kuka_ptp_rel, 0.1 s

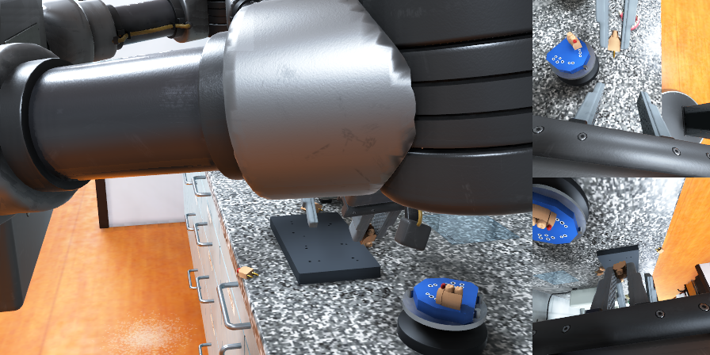R joints 102 35 -98 112 -48 15 81, 499 -70 144, 1 60 -80, -100 -4 -4, 16. L joints 99 31 -100 113 -40 8 80, 484 10 132, 1 -68 -74, -99 10 -10, 47. Torso joints 718. Camera 246 -691 429, 20 93 -32, 98 -21 0

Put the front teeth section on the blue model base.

R: PTP_REL {A1 2.37, A2 -4.50, A3 -2.59, A4 -4.82, A5 -4.18, A6 2.32, A7 -4.52}
R: GRIP(0.0)
L: PTP_REL {A1 2.33, A2 0.55, A3 -2.27, A4 -0.09, A5 -1.80, A6 1.03, A7 -10.03}
